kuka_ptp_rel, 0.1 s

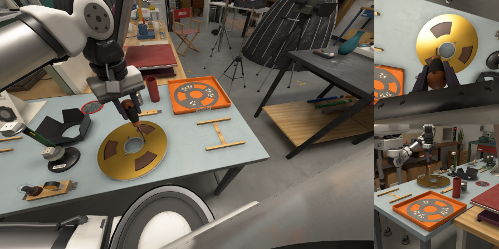R joints -77 115 57 121 51 102 107, 559 31 191, 1 0 -100, -29 96 0, 31. Torso joints 526. Base. Camera 242 -28 454, 61 -23 -76, -36 -93 0

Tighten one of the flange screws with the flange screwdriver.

PTP_REL {A1 -0.01, A2 -0.19, A3 -0.04, A4 -0.10, A5 -0.03, A6 0.08, A7 -11.64}
GRIP(21.8)
